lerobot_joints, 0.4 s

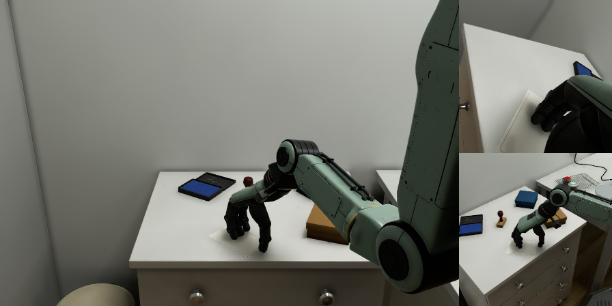R joints 16 -3 101 13 -66 -22, 538 -68 20, -4 0 -100, 100 8 -4, 66, tips 19 13 149, 27 99 150, 5 99 150, -16 99 145. Torso joints 674. Camera -179 562 630, 72 -58 -38, -63 -78 -1
{"j1.pos": 15.9, "j2.pos": -2.9, "j3.pos": 101.4, "j4.pos": 12.9, "j5.pos": -66.2, "j6.pos": -22.1, "grip.pos": 58, "thumb_x.pos": 19.1, "thumb_y.pos": 13.5, "thumb_z.pos": 148.6, "index_x.pos": 27.1, "index_y.pos": 98.6, "index_z.pos": 149.9, "middle_x.pos": 4.9, "middle_y.pos": 99.4, "middle_z.pos": 149.5, "ring_x.pos": -16.1, "ring_y.pos": 99.4, "ring_z.pos": 145.4, "t1.pos": 674.4}

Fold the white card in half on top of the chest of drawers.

{"j1.pos": 4.9, "j2.pos": -7.3, "j3.pos": 105.5, "j4.pos": -4.3, "j5.pos": -64.6, "j6.pos": 9.0, "grip.pos": 58, "thumb_x.pos": 19.5, "thumb_y.pos": 14.2, "thumb_z.pos": 148.9, "index_x.pos": 27.1, "index_y.pos": 98.6, "index_z.pos": 149.9, "middle_x.pos": 5.5, "middle_y.pos": 99.7, "middle_z.pos": 150.3, "ring_x.pos": -16.1, "ring_y.pos": 98.9, "ring_z.pos": 145.4, "t1.pos": 674.1}
